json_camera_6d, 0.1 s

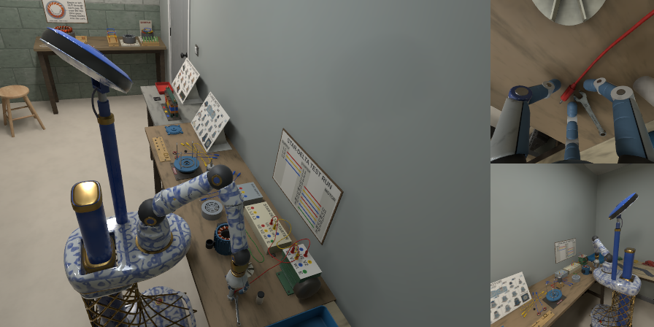R -48 564 1407, -12 80 59, 62 53 -58, 42, tips 0 -29 147, 25 14 146, -25 14 147. Base. Camera 1302, 11 -80 -59
{"arm": {"position": [-0.048, 0.564, 1.407], "rotation": [0.776, -0.293, 0.558, 0.618, 0.527, -0.583], "gripper": 0.042, "thumb": [0.000, -0.029, 0.147], "index": [0.025, 0.014, 0.146], "middle": [-0.025, 0.014, 0.147]}, "base": [0.000, 0.000, 0.000]}

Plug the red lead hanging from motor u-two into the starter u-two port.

{"arm": {"position": [-0.054, 0.561, 1.413], "rotation": [0.777, -0.295, 0.557, 0.618, 0.526, -0.584], "gripper": 0.042, "thumb": [0.000, -0.029, 0.147], "index": [0.025, 0.014, 0.146], "middle": [-0.024, 0.014, 0.147]}, "base": [0.000, 0.000, 0.000]}
